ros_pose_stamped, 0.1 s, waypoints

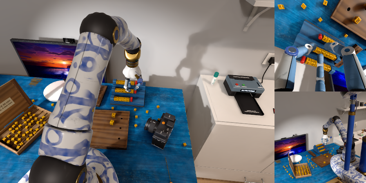R 602 -106 127, 0 1 -100, 0 100 1, 24, tips 0 -19 146, 17 10 146, -19 11 147. Base. Camera -78 -167 731, 73 3 -68, 7 -100 3
pose: {position: {x: 0.6019, y: -0.1057, z: 0.1269}, orientation: {x: 0.001, y: -1.000, z: -0.006, w: 0.001}}
gripper: {position: 0.0240}
thumb: {thumb_x: 0.0000, thumb_y: -0.0190, thumb_z: 0.1464}
index: {index_x: 0.0166, index_y: 0.0096, index_z: 0.1462}
middle: {middle_x: -0.0189, middle_y: 0.0108, middle_z: 0.1467}
base: {forward: 0.0000, left: 0.0000, turn_left: 0.000}

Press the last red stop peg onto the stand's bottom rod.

pose: {position: {x: 0.6129, y: -0.1062, z: 0.1770}, orientation: {x: 0.047, y: -0.999, z: -0.006, w: 0.001}}
gripper: {position: 0.0237}
thumb: {thumb_x: 0.0000, thumb_y: -0.0185, thumb_z: 0.1466}
index: {index_x: 0.0166, index_y: 0.0096, index_z: 0.1461}
middle: {middle_x: -0.0175, middle_y: 0.0102, middle_z: 0.1465}
base: {forward: 0.0007, left: 0.0003, turn_left: 0.000}
